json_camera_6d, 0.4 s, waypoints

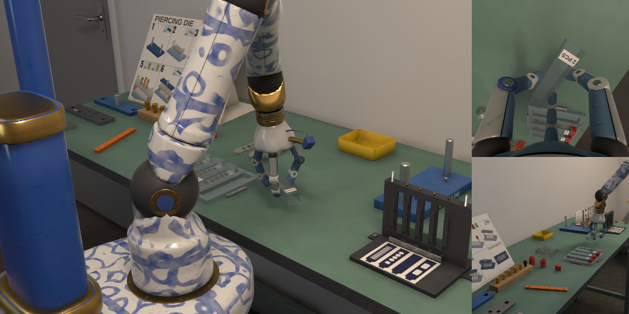R 96 55 1396, 16 88 46, -93 29 -24, 42, tips 0 -22 147, 26 19 148, -26 19 148. Base. Camera 663, -4 -92 -40
{"arm": {"position": [0.096, 0.055, 1.396], "rotation": [0.346, 0.385, -0.856, -0.925, 0.292, -0.242], "gripper": 0.042, "thumb": [0.000, -0.022, 0.147], "index": [0.026, 0.019, 0.148], "middle": [-0.026, 0.019, 0.148]}, "base": [0.000, 0.000, 0.000]}

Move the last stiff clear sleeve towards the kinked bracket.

{"arm": {"position": [0.117, 0.030, 1.453], "rotation": [-0.094, 0.413, -0.906, -0.981, 0.114, 0.154], "gripper": 0.026, "thumb": [0.000, -0.010, 0.142], "index": [0.024, 0.012, 0.147], "middle": [-0.024, 0.012, 0.147]}, "base": [0.000, 0.000, 0.000]}
